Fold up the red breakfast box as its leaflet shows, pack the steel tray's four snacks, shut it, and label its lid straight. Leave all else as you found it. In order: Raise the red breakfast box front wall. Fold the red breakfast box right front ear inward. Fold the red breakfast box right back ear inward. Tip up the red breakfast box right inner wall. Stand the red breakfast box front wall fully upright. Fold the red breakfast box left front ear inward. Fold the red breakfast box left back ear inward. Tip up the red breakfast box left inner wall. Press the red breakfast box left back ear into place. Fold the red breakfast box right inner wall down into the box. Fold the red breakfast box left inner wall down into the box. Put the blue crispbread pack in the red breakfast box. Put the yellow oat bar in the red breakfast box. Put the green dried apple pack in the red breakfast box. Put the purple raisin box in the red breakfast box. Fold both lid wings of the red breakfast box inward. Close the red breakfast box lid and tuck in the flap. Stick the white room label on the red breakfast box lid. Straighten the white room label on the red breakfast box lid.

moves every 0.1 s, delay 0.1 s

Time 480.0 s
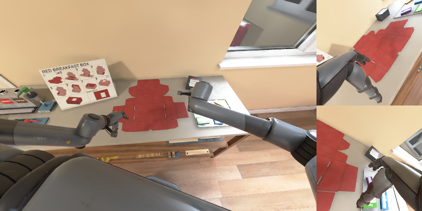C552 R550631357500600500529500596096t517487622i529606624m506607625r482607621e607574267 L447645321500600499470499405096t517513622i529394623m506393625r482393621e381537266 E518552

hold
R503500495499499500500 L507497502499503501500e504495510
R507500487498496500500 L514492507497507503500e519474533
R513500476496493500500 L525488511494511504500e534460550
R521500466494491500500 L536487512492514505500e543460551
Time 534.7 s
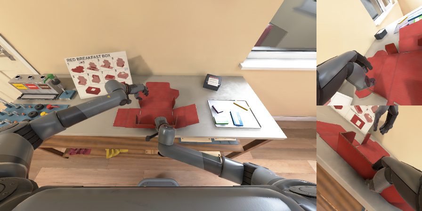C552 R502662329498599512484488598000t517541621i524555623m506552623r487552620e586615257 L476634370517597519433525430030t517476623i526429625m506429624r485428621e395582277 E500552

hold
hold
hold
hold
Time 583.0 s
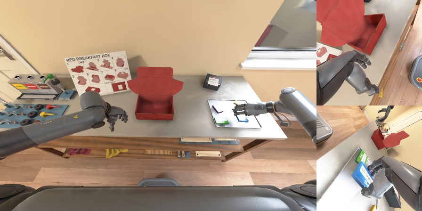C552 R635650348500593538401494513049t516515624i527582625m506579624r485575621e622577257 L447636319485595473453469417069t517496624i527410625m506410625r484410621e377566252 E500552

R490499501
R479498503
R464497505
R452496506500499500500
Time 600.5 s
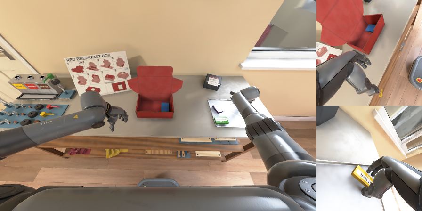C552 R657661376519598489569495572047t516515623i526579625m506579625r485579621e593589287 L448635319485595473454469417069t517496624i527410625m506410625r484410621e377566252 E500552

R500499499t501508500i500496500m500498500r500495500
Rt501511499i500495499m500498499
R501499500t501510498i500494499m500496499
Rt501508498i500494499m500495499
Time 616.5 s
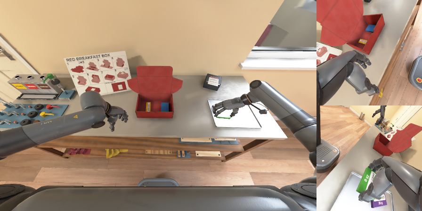C552 R602647345500600500402500518080t517500624i528596625m506598625r483598621e620578260 L448635319485595473454469417069t517496624i527410625m506410625r484410621e377566252 E500552

R452489511501518501500
R453489511501518501500
R453489510500518500500
R453488510500518500500
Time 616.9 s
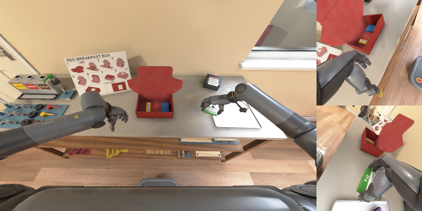C552 R582643350500600500410500543080t517500624i528596625m506598625r483598621e621579256 L448636319485595473454469417069t517496624i527410625m506410625r484410621e377566252 E500552

R451488511501518501500
R452489511501518501500
R452489511500518500500
R453490510500518500500t501511501m500497500r500498500
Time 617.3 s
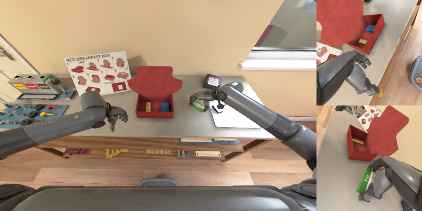C552 R561638355500600500425499566080t517500624i528596625m506598625r483598621e619581260 L448636319485595473454469417069t517496624i527410625m506410625r484410621e377566252 E500552

R453492511500518500500
R453495511500519500500
R453498511501519500500
R454499511501518500500
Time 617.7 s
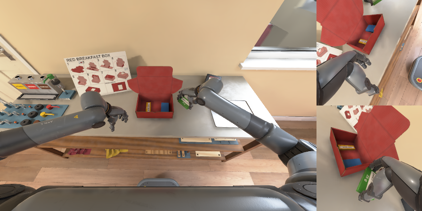C552 R540634359500600500445500584080t517500624i528596625m506597625r483598621e609591268 L448636319485595473454469417069t517496624i527410625m506410625r484410621e377566252 E500552

R454500510500518500500
R453501510500518500500
R453501510501518500500
R453501511501517500500
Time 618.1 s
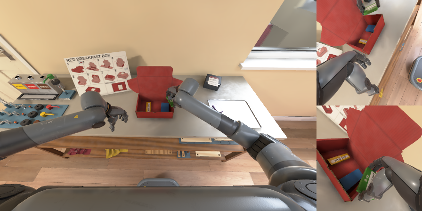C552 R520634363500600500470500595080t517500624i528596625m506597625r483598621e592599277 L448636319485595473454469417069t517496624i527410625m506410625r484410621e377566252 E500552

R455503510500517500500
R458505509500516500500
R470513507501511500500e468500511
R482522504501507500500
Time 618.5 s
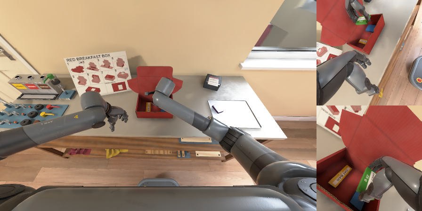C552 R501635368500600500495500600080t517500624i528596625m506597625r483598621e571602285 L448636319485595473454469417069t517496624i527410625m506410625r484410621e377566252 E500552

R493530501
R499533499
R501533499
R500530500
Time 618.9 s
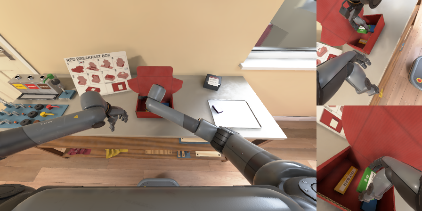C552 R496645369500600500501500600080t517500624i528596625m506597625r483598621e565604285 L448635319485595473454469417069t517496624i527410625m506410625r484410621e377566252 E500552

R500525500
R501519500
R501515500500500500500
R500512499
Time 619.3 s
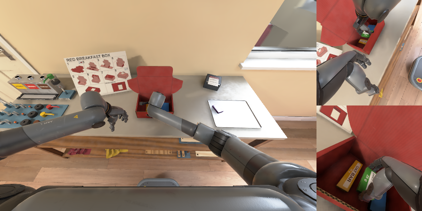C552 R496658369500600501501499600080t517500624i528596625m506597625r483598621e564606283 L448635319485595473454469417069t517496624i527410625m506410625r484410621e377566252 E500552

R500507499
R500502500
hold
hold
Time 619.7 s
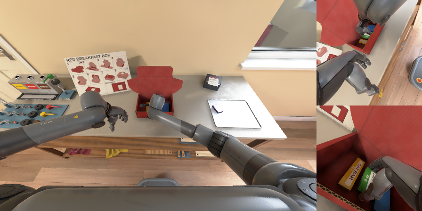C552 R496662369500600501501499600080t517500624i528596625m506597625r483598621e563606283 L448635319485595473454469417069t517496624i527410625m506410625r484410621e377566252 E500552

Rt500508501i500495501m500498500
Rt500503500i500498500m500499500r500499500
Rt500499500i500501500m500501500r500501500
Rt500499500i500502500m500502500r500502500
Rt500499500i500502500m500502500r500503500
Ri500501500m500502500
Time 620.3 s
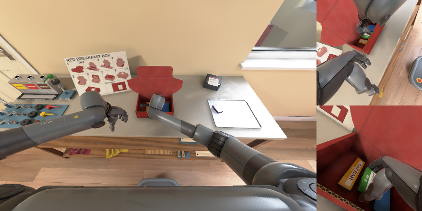C552 R496662369500600501501499600084t517498624i528598625m506599625r483599621e563606283 L448635319485595473454469417069t517496624i527410625m506410625r484410621e377566252 E500552

Rt500498500i500502500m500502500r500502500
R500495500
R500488500t500497500e504496504
R500474500t500496500i500501500m500501500r500501500e507494506
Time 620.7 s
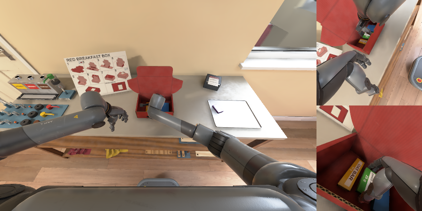C552 R496660369500600501501499600088t517496624i529601625m506601625r483601621e563606283 L448635319485595473454469417069t517496624i527410625m506410625r484410621e377566252 E500552

R500462500t500496500m500501500
R501456500
R504457500
R512467499500499499500t500499500
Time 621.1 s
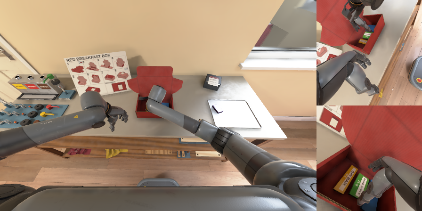C552 R496644369500600501501499600093t517492623i529602625m506602625r482602621e566604285 L448635319485595473454469417069t517496624i527410625m506410625r484410621e377566252 E500552

R524480499500498498500r500499500
R538490498500497498500e531497494
R548495498500496498500t500501500i500499500m500499500
R553498498500495497500t500504501i500498500
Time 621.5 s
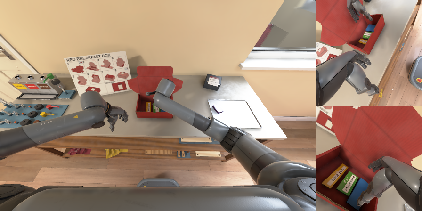C552 R509636368502600501498499600094t517492623i529602625m506602625r483601621e575602285 L448635319485595473454469417069t517496624i527410625m506410625r484410621e377566252 E500552

R553499498500495497500t500501501i500499500r500499500
R553498498500496497500
R553499497501496497500m500501500r500499500e537490481
R554501498501496497500t500505501i500498500m500499500
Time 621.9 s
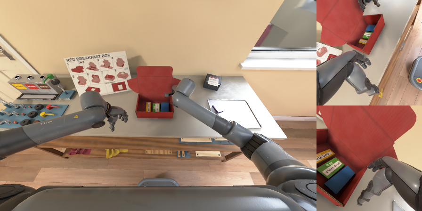C552 R532635368506600502490498600092t517493623i528600625m506601625r483601621e591600277 L448635319485595473454469417069t517496624i527410625m506410625r484410621e377566252 E500552

R553503499500496497500t500500501i500499500r500499500
R553504500500496497500m500500499
R553506500500496497500t500502501i500498501m500499500r500499500
R554508500501496498500t500500499i500499500m500499500r500499500
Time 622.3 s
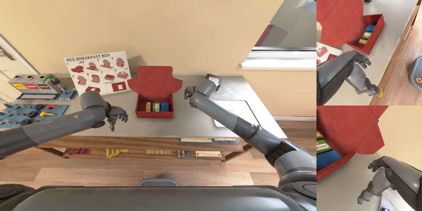C552 R555636367510599504484498599089t517494624i528599625m506601624r483600621e605595268 L448635319485595473454469417069t517496624i527410625m506410625r484410621e377566252 E500552

R553510500501496498500t500502500i500498500m500498500r500498500
R553510501500496497500t500498499i500501499r500499500e519482485
R553510501500495497500t500501500i500500499m500498500r500499500e517481488
R553509501501495497500m500499500e515482488
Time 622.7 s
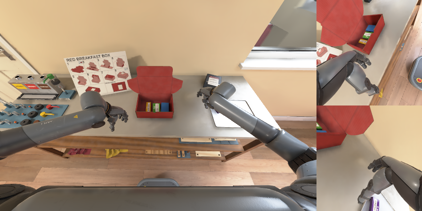C552 R578641368514599505477498597086t517495624i528598625m506599624r483598621e614589261 L448635319485595473454469417069t517496624i527410625m506410625r484410621e377566252 E500552

R553510501501496497500t500499500m500499500r500499500
R552509500501496497500t500504501i500497501m500498500
R547508500501496498500t500501500i500500501m500499500
R537506501500497498500i500501500
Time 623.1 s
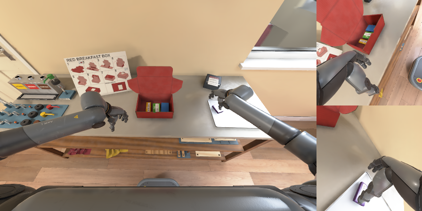C552 R601645368517598508470498596084t517497624i528596625m506597624r483598621e620582256 L448636319485595473454469417069t517496624i527410625m506410625r484410621e377566252 E500552

R525505501i500501499
R511502500500500499500
hold
hold
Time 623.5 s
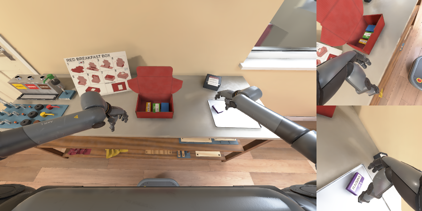C552 R610647369519598508469498595084t517497624i528597624m506597624r483598621e621579256 L448636319485595473454469417069t517496624i527410625m506410625r484410621e377566252 E500552

R500500500
hold
R500504500
R500511500500499500500
R500519499
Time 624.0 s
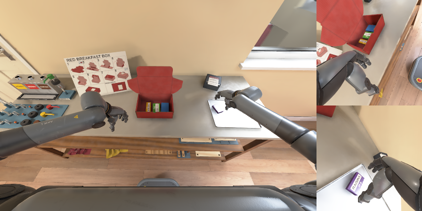C552 R610647369519598508469498595084t517496624i528597624m506597624r483598621e621579256 L448636319485595473454469417069t517496624i527410625m506410625r484410621e377566252 E500552

R501524499
R501524500
R500520500
R500514500
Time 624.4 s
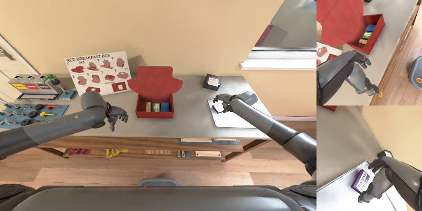C552 R610657368519598508468498595084t517496624i528597624m506597624r483598621e619584257 L448636319485595473454469417069t517496624i527410625m506410625r484410621e377566252 E500552

R500512500
R500508500
hold
hold
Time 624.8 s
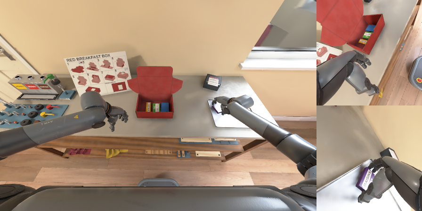C552 R610662369519598508468498595084t517496624i528597624m506597624r483598621e617586258 L448636319485595473454469417069t517496624i527410625m506410625r484410621e377566252 E500552

Rt500501500i500497501m500498500r500497500
Rt500502500i500496501m500499500
Rt500506501i500494501m500498500
Rt500510501i499492501m500497500
Rt500509501
Rt500507500m500497500
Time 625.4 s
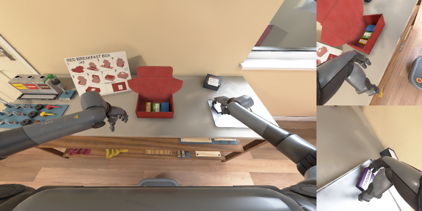C552 R610662369519598509468498595076t517502625i528594625m506595624r483595621e617586258 L448636319485595473454469417069t517496624i527410625m506410625r484410621e377566252 E500552

Rt500505500i500495500m500497500r500497500
Ri500495500r501492500
Rt500504500i500494500m500497500r501492500
Rt500505500i500494500
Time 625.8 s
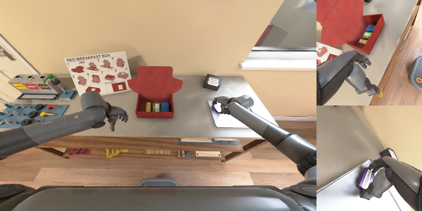C552 R610662369519598509468498595068t517507625i528590625m506592624r483592621e617586258 L448636319485595473454469417069t517496624i527410625m506410625r484410621e377566252 E500552

Rr500497500
Rm500498500
Rt501506500i500494500r500498500
R500499500m500497500
R501495500
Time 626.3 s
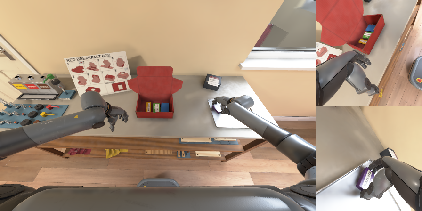C552 R610662369519598509468498595066t516507625i527589625m506590625r484585621e617586258 L448636319485595473454469417069t517496624i527410625m506410625r484410621e377566252 E500552

R501486500t501507500r500499500
R500477500
R499475500i500494500
R499480500
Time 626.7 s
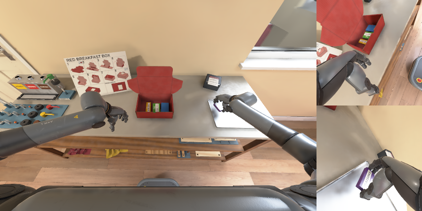C552 R610655369519598508468498595066t517507624i527588625m506590625r484584621e619584257 L448636319485595473454469417069t517496624i527410625m506410625r484410621e377566252 E500552

R500489500
hold
hold
hold
R489496499 L501498505506504499500t500501500
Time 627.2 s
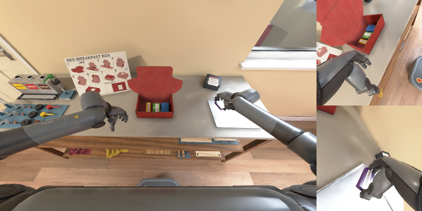C552 R610651368519598508468498595066t517506624i527588625m506589625r484584621e620581256 L448636319485595473454469417069t517496624i527410625m506410625r484410621e377566252 E500552

R476493499500502500500 L502495511511508497500t500497500i500502500m500501500r500501500
R461490499500503500500 L503494514514510496500t500499500i500501500
R450487499500504500500 L503495515515510496500t500498500i500501500r500502500
R445485499500505500500 L502495515515511496500t500494500i500504500m500503500
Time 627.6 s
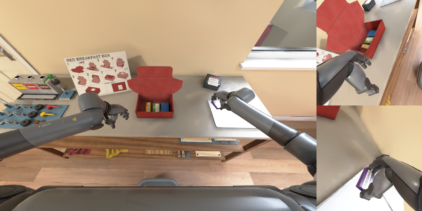C552 R601648368519598508470498595066t517506624i527588625m506589625r484584621e619583256 L449634324486598488445482419067t517495624i527411625m506411625r484411621e376565250 E500552

R444485500500505500500 L502495515515511496500t500501500i500501500m500501500
R444486500500505500500e485514515 L503495515514511496500t500496500i500502500m500502500
R444486499500505500500e483513518 L503495515514511496500t500502500i500499500m500501500r500501500
R444485499500504500500 L502496515515511496500t500497500i500502500
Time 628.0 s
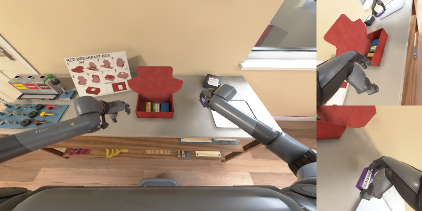C552 R577642368520598506478498597066t517506624i527588625m506589625r484584621e613590260 L450632331492599511432503427063t517493624i527413625m506412625r484412621e376565246 E500552

R444485499500504500500 L502496515515511497500t500500499i500501500m500501500
R443487500500505500500 L502496515514511497500t500498500r500502500
R443490500500505500500 L502496516514511497500t500501500i500501500m500502500
R443493501500505500500 L503496516514512497500m500501500
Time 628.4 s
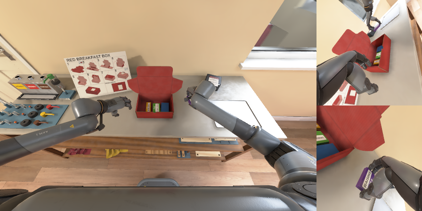C552 R553636367520598505485498599066t517506624i527588625m506589625r484584621e603596270 L452630339500594533421520442061t517491624i527414625m506414625r484413621e376566245 E500552

R443496502500504500500e463507527 L503496515514512497500i500499500r500502500
R442499503500504500500e460505527 L502496516514512498500t500496500i500502500m500501500
R443500503500505500500e457504525 L502497516513513499500t500499500m500502500
R442501503500505500500e454502522 L502496516514513499500t500498500i500502500m500501500
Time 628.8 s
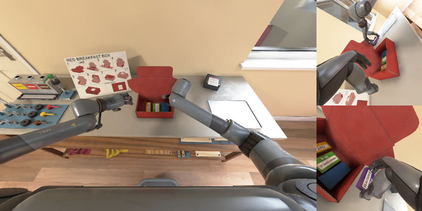C552 R528634368521598504492498600066t517506624i527588625m506589625r484584621e587600281 L453628346511585551414534463060t517491624i527415625m506415625r484415621e376566246 E500552

R444502503500504500500e454499519 L501496516514512499500t500494500i500504500m500503500r500501500
R451506502500504500500e458498514 L501497515513512500500t500499500i500501500m500501500
R462511502500503500500 L501496515513513501500t500495500i500503500m500502500r500502500
R478521501 L500496516513513501500t500502500i500499500
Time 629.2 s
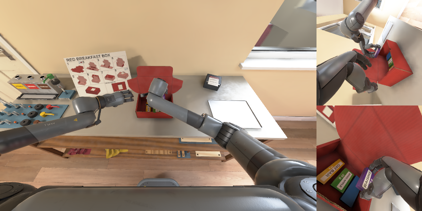C552 R504635369521598502499498600066t517506624i527588625m506589625r484584621e567600289 L454626353523573564409540487053t517487624i527418625m506417625r484416621e377562254 E500552

R491530500501501501500 L499497517512513502500t500501500i500501500
R498534500 L498498517512513503500m500501500
R500532500 L497498517512513504500r500502499
R500526500 L495499517512514504500t500496500i500502500m500501500
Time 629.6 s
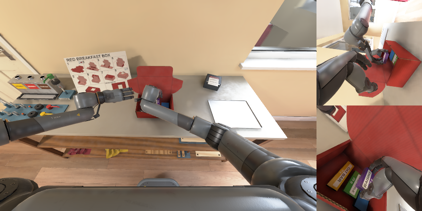C552 R498647369521598502501498600066t517506624i527588625m506589625r484584621e560602288 L454624361534561571408537513053t517488624i527419625m506418625r484418621e379561262 E500552

R500519499 L493499518511514505500t500499500i500501500m500502500r500502500
R501516500 L493499518511513506500t500497500i500502500
R501514500 L494498519510513506500t500500499i500501500m500502500r500501500
R501508500 L493498521509514506500
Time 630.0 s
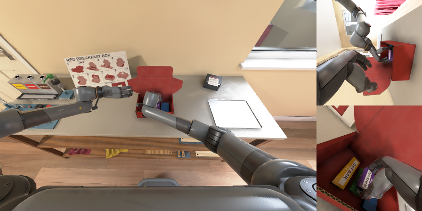C552 R498656369521598502501498600066t517506624i527588625m506589625r484584621e559603286 L452623368545551573411526537049t517486624i527420625m506420625r484420621e384562271 E500552

L492498524508515507500r500501500
R500500500 L492498526507515508500t500499500i500501500m500501500r500501500
Rt501509500r500499500 L492497526505514509500t500500501
L492497524504513508500t500496500i500503499m500502499r500501500
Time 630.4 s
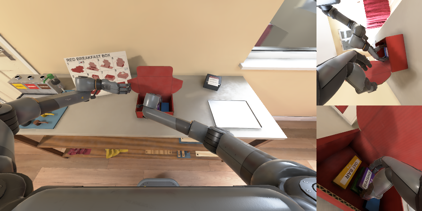C552 R498658369521598502501498600066t517506624i527588625m506589625r484584621e558604286 L449623378556548568420511559048t517486623i526421625m506421625r485421621e393564283 E500552

L493497520504511507500t500499500i500501500m500501500
L496498512
L498499504501501502500
hold
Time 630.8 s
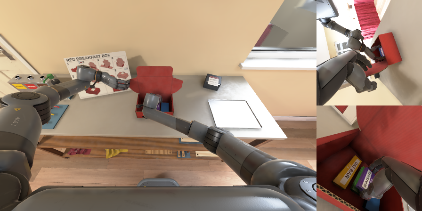C552 R498658369520598502501498600066t517507624i527588625m506589625r484583621e558604286 L446622386562550561430500571045t517484623i526423625m506422625r485422621e406567294 E500552

hold
hold
hold
Rt501504500i500497500m500499500
